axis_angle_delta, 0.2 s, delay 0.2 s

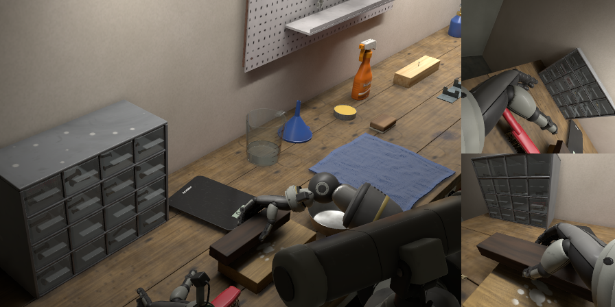R 514 -448 87, 31 60 -74, 94 -30 14, 49, tips 12 3 105, 17 65 105, 3 64 105, -11 63 102, -23 73 92. L 542 -58 237, 40 -90 -18, -80 -44 41, 81, tips 13 10 103, 18 -89 104, 3 -89 105, -11 -90 102, -24 -88 86. Camera 180 667 1014, 28 -80 -53, -93 -36 5

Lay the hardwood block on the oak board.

right position: -4.3 -2.0 -0.9; rotation: 0.00 0.17 0.99 2.6; gripper: 3.4; thumb: 0.0 2.9 -0.3; index: 0.0 -1.4 -0.3; middle: 0.0 -0.9 -0.2; ring: 0.0 -0.4 -0.1; little: 0.0 0.0 0.0
left position: 0.0 0.0 0.0
